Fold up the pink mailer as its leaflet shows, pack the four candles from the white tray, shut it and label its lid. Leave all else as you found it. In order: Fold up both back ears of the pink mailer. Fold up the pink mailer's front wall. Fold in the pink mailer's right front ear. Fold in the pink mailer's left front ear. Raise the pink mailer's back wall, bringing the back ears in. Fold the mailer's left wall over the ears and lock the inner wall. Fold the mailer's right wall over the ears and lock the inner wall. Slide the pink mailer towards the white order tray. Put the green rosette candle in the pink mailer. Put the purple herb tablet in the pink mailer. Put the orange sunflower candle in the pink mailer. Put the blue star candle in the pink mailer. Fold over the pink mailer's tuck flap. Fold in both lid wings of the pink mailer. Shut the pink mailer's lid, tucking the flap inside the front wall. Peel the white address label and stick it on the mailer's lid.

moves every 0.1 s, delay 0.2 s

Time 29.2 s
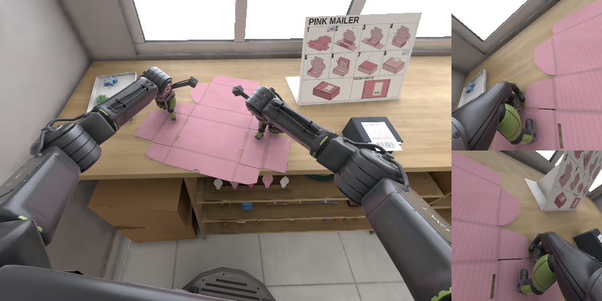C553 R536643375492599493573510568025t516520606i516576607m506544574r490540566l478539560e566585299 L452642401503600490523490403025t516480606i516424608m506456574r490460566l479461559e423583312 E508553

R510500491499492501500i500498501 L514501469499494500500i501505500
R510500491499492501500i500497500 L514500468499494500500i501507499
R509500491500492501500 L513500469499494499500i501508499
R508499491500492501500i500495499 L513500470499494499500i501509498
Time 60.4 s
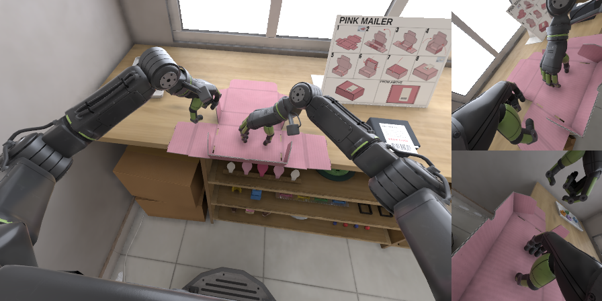C553 R526638365500600501403500524052t515515625i521582626m504581626r488582622l473584609e582586295 L487610366501600500438500421025t517481607i516426608m506457574r490460566l478461560e411583307 E508553

Rt500502499
Rt500501499m500501500 Lt500503505i499495507
Lt502511514i498484515
Rt500501500 Lt500522517i499475515
Rt500500501m501502501 Lt497527510i500477507
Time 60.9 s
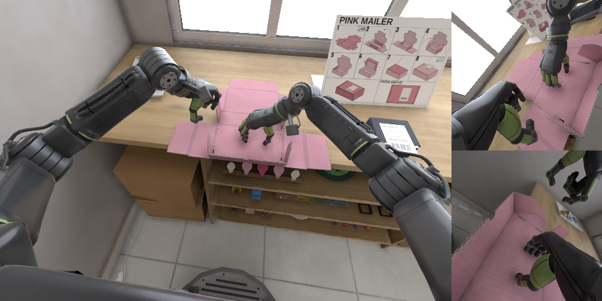C553 R526638365500600501403499524051t515515624i521580625m504581625r488582622l473584609e582586295 L487610366501600500438500421032t517485613i515418617m506457574r490460566l478461560e411583307 E508553

Lt499519503
Rt500499501i500491500 Lt499508499i501495499
Lt500503499
R508519495t500498500
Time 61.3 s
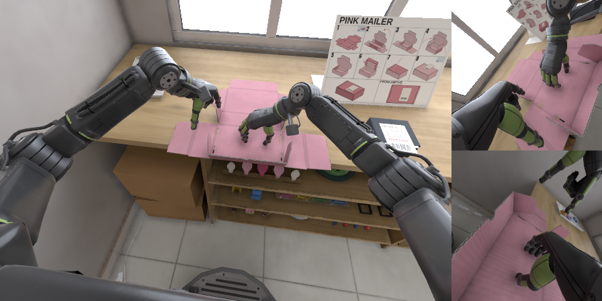C553 R526638365500600501403500524051t515515624i521580625m504581625r488582622l473584609e582586295 L487610366501600500438500421070t516511624i515395624m506457574r490460566l478461560e411583307 E508553

Rt500497500i500492500m500502501 Lt499495501i500505502
L502497506504507501500t500484501i500518502
Rt500496500 L503495514510517502500t500485501i500516501
L504494519513522503500t500489500i500511500
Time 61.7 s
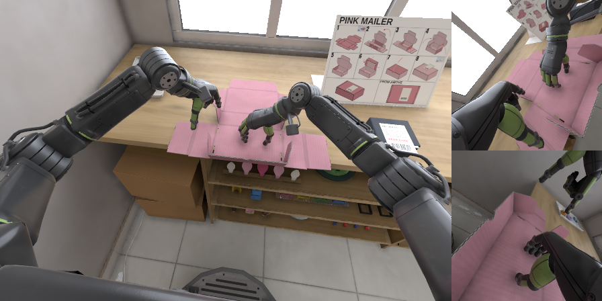C553 R526638365500600501403500524051t515515624i521580625m504581625r488582622l473584609e582586295 L487609367500600502435502424061t515505625i515402626m506457574r490460566l478461560e411583307 E508553

L504495519513522503500t500489500i500509500
R508519495t500495500i500493500 L504495519512521503500t500488500i500512500
Rm500503501 L504495519512521503500t500488500
L504497517511520502500t500490500i500512500
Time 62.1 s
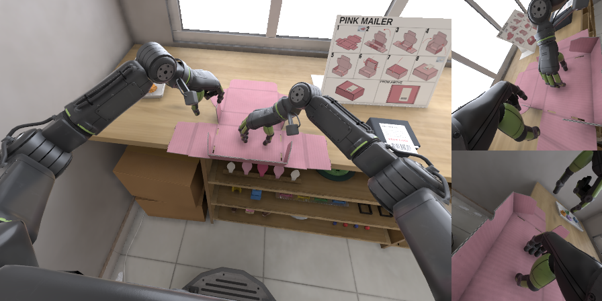C553 R526638365500600501403500524051t515514624i521580625m504581625r488582622l473584609e582586295 L488607376500598521414510451036t515489625i515419626m506457574r490460566l478461560e412581309 E508553

Rt500494500i500494500 L504500515510517502500t500491500i500505500
L504502513508513503500t500493500i500506500
L505505511506511503500t500497500i500504500
Rt500495501i500495500m500504501 L505508510505509503500t500499499i500504499
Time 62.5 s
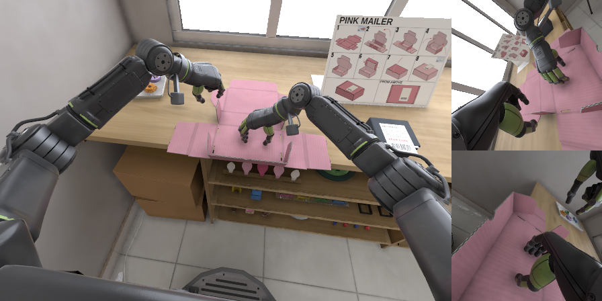C553 R526638365500600501403499524053t515512624i521580625m504581625r488582622l473584609e582586295 L490607383504594535404513476020t515477625i516428626m506457574r490460566l478461560e415580310 E508553

L504509510504507503500t500493498i500509498m500500498r500500499l501500499
L505509509504507503500t499499500i499501500m501500500r500499500l501500500
Rm499504501 L505509509504507503500m500500501
Ri500496500 L505509509504507503500t500502501m500500501r500500501
